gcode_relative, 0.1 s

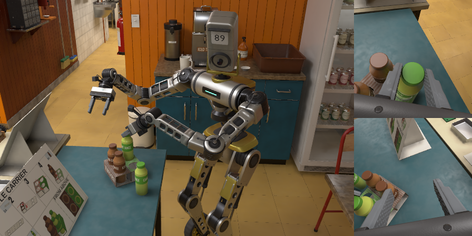R 542 -332 1071, 63 44 -64, 57 -82 0, 65. L 477 -176 997, 20 -74 -64, -97 -26 0, 35. Base. Camera 1194 1021 1744, -58 -68 -44, -76 65 1

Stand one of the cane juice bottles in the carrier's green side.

T2 G91 G1 X0.3 Y0.0 Z-11.6 A0.0 B0.0 C0.0 S0.4
